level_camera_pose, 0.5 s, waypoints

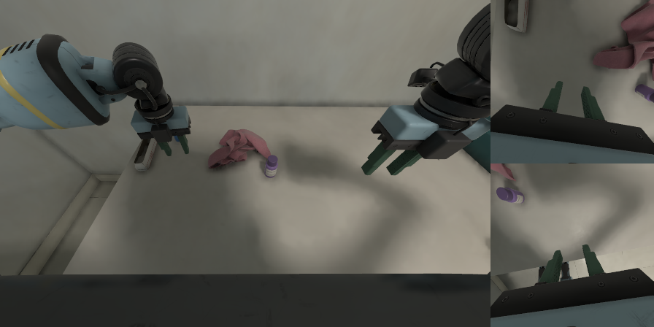R 264 252 190, 0 100 0, 100 0 -1, 40. L -188 330 311, -2 100 6, 98 1 17, 37. Base. Head 0 52. Camera 497, 0 78 62, 100 0 0
R566563298500600500600500499040 L453583328498600506598501517037 B500500500 E500500

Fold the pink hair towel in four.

R566563297 L481597336500599515600500500037
